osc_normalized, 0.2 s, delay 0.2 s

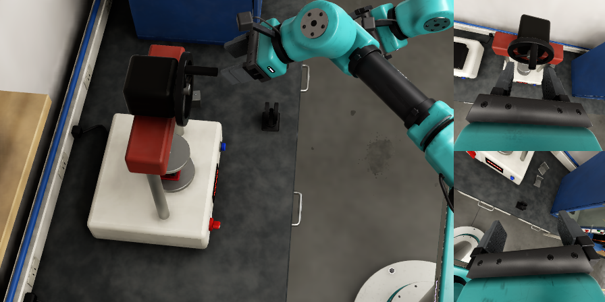R 488 -219 346, 72 8 -69, 56 -66 51, 94. L 700 1 488, 82 13 -56, 16 -99 0, 52. Camera 512 674 1381, 15 -47 -87, -97 -26 -2

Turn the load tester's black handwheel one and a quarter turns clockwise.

[0.000, 0.000, 0.000, 0.000, 0.000, 0.000, -1.00, 0.148, -0.007, -0.104, 0.000, 0.001, -0.010, 0.19]
